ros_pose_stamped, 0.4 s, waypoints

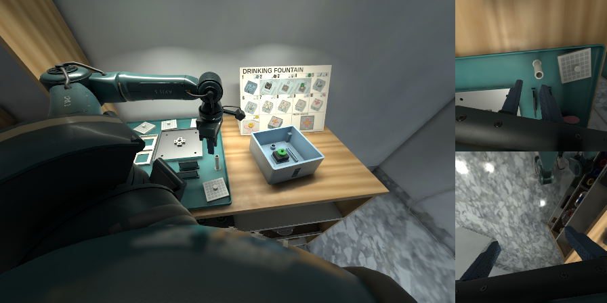R 295 -294 320, 0 0 -100, 0 100 0, 110. L 331 358 112, -3 3 -100, -84 -54 1, 30. Base. Head 43 46. Camera 88 56 481, 51 48 -71, 69 -73 0
right_pose: {position: {x: 0.2949, y: -0.2941, z: 0.3205}, orientation: {x: 0.001, y: 1.000, z: 0.001, w: 0.000}}
right_gripper: {position: 0.1100}
left_pose: {position: {x: 0.3312, y: 0.3577, z: 0.1116}, orientation: {x: -0.876, y: 0.481, z: 0.019, w: 0.007}}
left_gripper: {position: 0.0297}
base: {forward: 0.0000, left: 0.0000, turn_left: 0.000}
head: {pan: 0.757, tilt: 0.795}

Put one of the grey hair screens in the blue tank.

right_pose: {position: {x: 0.2949, y: -0.2941, z: 0.3204}, orientation: {x: 0.001, y: 1.000, z: 0.000, w: 0.000}}
left_pose: {position: {x: 0.2592, y: 0.4153, z: 0.0896}, orientation: {x: -0.936, y: 0.351, z: 0.004, w: 0.000}}
base: {forward: -0.0002, left: -0.0001, turn_left: 0.000}
